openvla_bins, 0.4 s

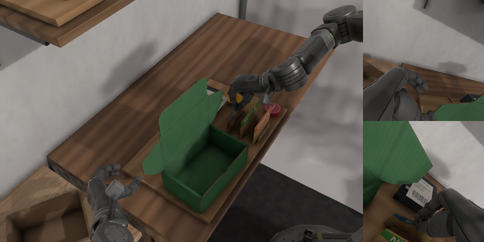R 175 -50 1068, -11 60 79, -81 -52 28, 0, tips 14 37 126, 25 50 126, 6 53 126, -10 40 66, -21 39 60. L -128 125 778, 44 -25 86, 88 30 -36, 42, tips 15 -18 124, 24 -75 125, 6 -76 125, -10 -40 66, -21 -39 60. Base. Camera 840, -6 -69 -72

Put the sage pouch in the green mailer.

125 98 96 117 138 119 0 129 132 126 127 126 127 128 126 126 128 128 126 128 128 125 128 128 128 128 128 128 113 128 128 128 128 128 128 128 128 128 128 128 128 128 128 128 128 128 128
